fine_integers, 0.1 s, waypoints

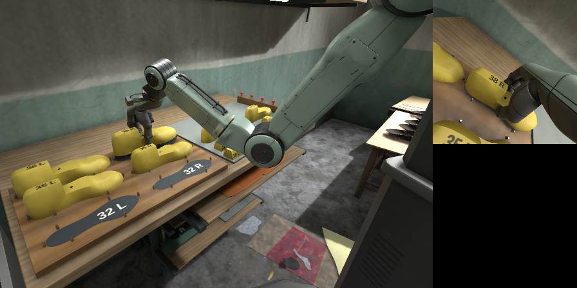R 504 465 72, -1 0 -100, 89 45 0, 42, tips 19 25 149, 31 85 150, 8 87 150, -13 51 67. Base. Camera -256 448 444, 83 -28 -48, -31 -95 2
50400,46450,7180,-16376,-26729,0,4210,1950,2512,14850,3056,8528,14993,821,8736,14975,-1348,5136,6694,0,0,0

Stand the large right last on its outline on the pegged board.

50509,46442,5651,-16590,-26554,126,2766,2320,6221,13645,2851,6489,14414,731,6881,14308,-1346,5140,6687,0,-1,3
